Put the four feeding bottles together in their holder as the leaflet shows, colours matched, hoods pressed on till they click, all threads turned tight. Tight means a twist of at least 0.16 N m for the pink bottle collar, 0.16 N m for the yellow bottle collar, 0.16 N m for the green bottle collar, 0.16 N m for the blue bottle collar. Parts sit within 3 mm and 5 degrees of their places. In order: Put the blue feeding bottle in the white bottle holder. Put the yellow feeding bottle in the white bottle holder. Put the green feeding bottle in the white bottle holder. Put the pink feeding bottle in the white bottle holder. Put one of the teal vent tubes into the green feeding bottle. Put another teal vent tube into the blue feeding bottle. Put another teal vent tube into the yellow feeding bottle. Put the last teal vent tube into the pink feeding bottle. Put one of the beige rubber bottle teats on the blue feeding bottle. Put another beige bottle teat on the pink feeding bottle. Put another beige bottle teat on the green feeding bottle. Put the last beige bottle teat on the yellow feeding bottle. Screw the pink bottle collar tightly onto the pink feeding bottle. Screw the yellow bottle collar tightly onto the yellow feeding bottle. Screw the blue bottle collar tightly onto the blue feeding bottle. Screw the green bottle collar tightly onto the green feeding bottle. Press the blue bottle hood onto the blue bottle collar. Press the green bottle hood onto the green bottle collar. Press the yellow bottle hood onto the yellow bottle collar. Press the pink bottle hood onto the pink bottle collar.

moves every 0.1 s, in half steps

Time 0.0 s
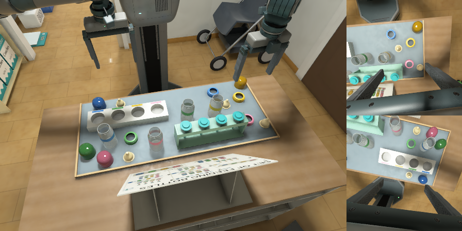C553 R445623399500600500404500472128e361567402 L572630391500600500596500528128e611573467

R499498502 L499498502
B502495497
B506484489
B511469478
B516455469
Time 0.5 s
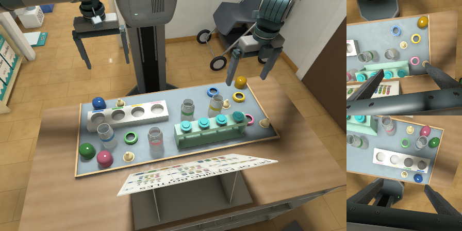C553 R434623395499600500403499475128e352567401 L561630382499600500597501524128e604573458

B519447464
B519447464
B516453468
B512465476
B506481486
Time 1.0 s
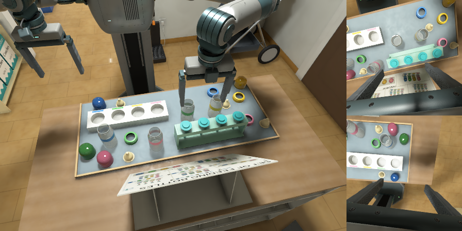C553 R396624384501600500401501486128e317567400 L521630358501600500599499514128e573573428

hold
hold
hold
hold
hold
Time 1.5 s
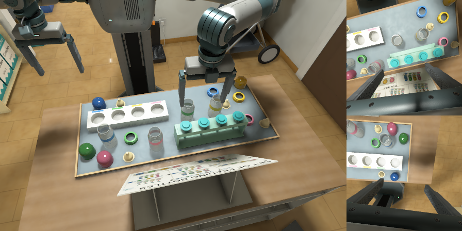C553 R397623385500600500401500487128e315567401 L522630358500600500599500513128e571573426

hold
hold
hold
hold
hold
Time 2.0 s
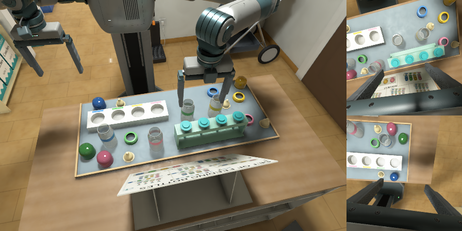C553 R397623385500600500401500487128e314567401 L522630358500600500599500513128e571573426

hold
hold
hold
hold
Re500498496 Le498498496
R500500502 L500500502
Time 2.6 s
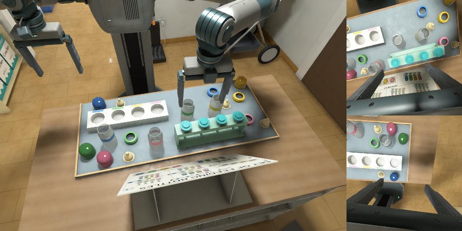C553 R397623385500600500401500487128e314567401 L521630358500600500599500513128e571573426

Re500490496 Le500488496
Re500490496 Le500488496
Re498484496 Le500482496
R500500504e498484496 Le500482496
Re498482496 Le500480496
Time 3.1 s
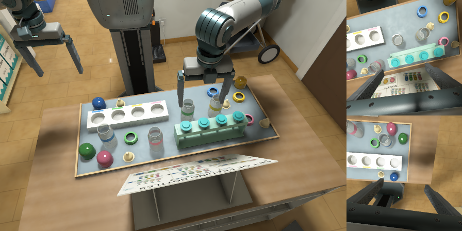C553 R397623385500600500401500487128e314564400 L521630358500600500599500513128e572570426

Re499482494 Le500478496
Re499480494 Le500478496
Re501478494 Le500476496
Re501478494 Le500476496
Re500476496 Le500474496
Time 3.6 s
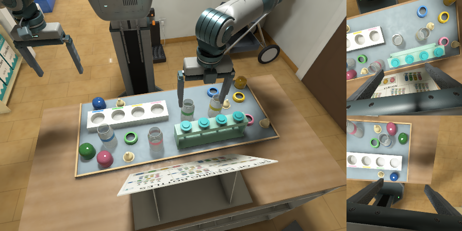C553 R397623385500600500401500487128e313559399 L521630358500600500599500513128e573564426

Re500478496 Le498474496
Re500480496 Le498478496
Re500482496 Le498478496
Re500480496 Le496478496
Re502480496 Le496478496
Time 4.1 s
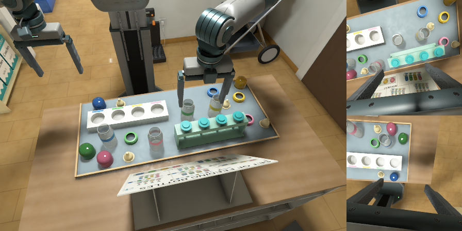C553 R397624385500600500401500487128e313554399 L521630358500600500599500513128e573559426

Re502482496 Le496482496
Re502482496 Le496480496
Re502482496 Le496478496
Re502480496 Le495476495
R500496502e502482496 L500496504e496478496
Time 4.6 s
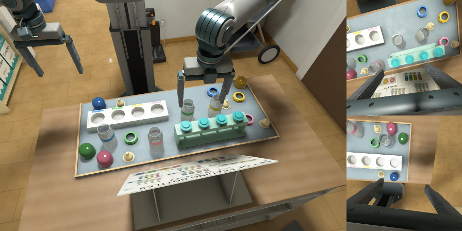C553 R397624385500600500401500487128e313550398 L521630358500600500599500513128e573554426

Re502484498 Le495484495
hold
Re502494496 Le495494495
hold
hold
